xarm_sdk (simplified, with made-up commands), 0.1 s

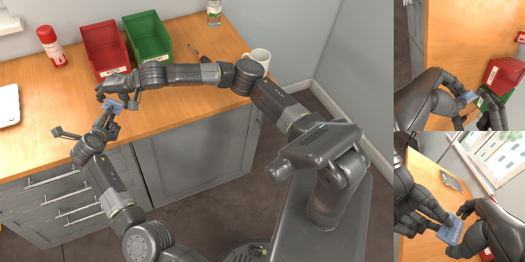R 703 -205 131, 32 -4 -95, 93 18 31, 66, tips 15 4 125, 24 85 125, 6 85 125, -10 41 58, -21 41 52. L 699 -176 119, 13 -99 7, -32 3 95, 4, tips 15 -37 124, 24 -56 126, 6 -56 125, -10 -41 58, -22 -41 52. Camera 156 308 902, 25 -53 -81, -92 -40 -3
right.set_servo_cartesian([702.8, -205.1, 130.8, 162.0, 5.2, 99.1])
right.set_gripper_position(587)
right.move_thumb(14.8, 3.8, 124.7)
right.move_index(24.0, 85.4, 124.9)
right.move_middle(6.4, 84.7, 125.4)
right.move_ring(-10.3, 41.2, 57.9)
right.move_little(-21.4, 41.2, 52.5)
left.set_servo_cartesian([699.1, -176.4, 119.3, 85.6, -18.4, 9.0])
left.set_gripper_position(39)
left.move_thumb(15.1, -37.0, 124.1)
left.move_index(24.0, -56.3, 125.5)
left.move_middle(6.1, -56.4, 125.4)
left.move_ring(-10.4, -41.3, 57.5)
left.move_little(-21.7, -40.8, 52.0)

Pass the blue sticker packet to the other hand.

right.set_servo_cartesian([701.8, -206.0, 133.3, 162.0, 5.2, 99.1])
right.set_gripper_position(642)
right.move_thumb(14.8, 0.8, 124.7)
right.move_index(24.0, 91.4, 124.9)
right.move_middle(6.4, 91.7, 125.4)
right.move_ring(-10.3, 41.3, 59.9)
right.move_little(-21.4, 40.2, 54.5)
left.set_servo_cartesian([699.3, -176.2, 119.2, 85.6, -18.4, 9.0])
left.set_gripper_position(0)
left.move_thumb(16.2, -43.5, 122.6)
left.move_index(23.3, -52.9, 124.4)
left.move_middle(6.5, -52.9, 124.2)
left.move_ring(-10.6, -41.5, 57.3)
left.move_little(-21.3, -40.8, 51.9)
